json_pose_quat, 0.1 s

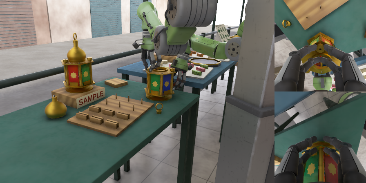R 492 -44 41, -7 36 -93, -98 -18 0, 16, tips 19 -16 146, 18 16 147, -18 17 146, -18 -16 146. L 463 97 161, 1 -12 -99, 99 11 0, 14, tips 20 15 145, 18 -15 146, -18 -5 141, -18 4 142. Base. Camera -495 582 422, 87 -37 -34, -39 -92 0
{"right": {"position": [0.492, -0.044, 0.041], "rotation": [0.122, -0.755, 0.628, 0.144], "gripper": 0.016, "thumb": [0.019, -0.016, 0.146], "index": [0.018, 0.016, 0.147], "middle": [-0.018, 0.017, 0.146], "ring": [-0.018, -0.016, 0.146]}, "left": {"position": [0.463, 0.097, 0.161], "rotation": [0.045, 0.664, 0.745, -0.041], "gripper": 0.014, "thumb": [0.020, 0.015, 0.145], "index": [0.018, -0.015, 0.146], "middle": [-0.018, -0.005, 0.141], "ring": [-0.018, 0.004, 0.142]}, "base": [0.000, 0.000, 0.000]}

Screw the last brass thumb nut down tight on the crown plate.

{"right": {"position": [0.490, -0.044, 0.034], "rotation": [0.119, -0.755, 0.629, 0.141], "middle": [-0.018, 0.021, 0.149], "ring": [-0.018, -0.017, 0.147]}, "left": {"position": [0.460, 0.095, 0.162], "rotation": [0.043, 0.716, 0.695, -0.049], "gripper": 0.000, "thumb": [0.018, -0.018, 0.125], "index": [0.018, 0.031, 0.113], "middle": [-0.018, 0.028, 0.117], "ring": [-0.018, -0.029, 0.116]}}
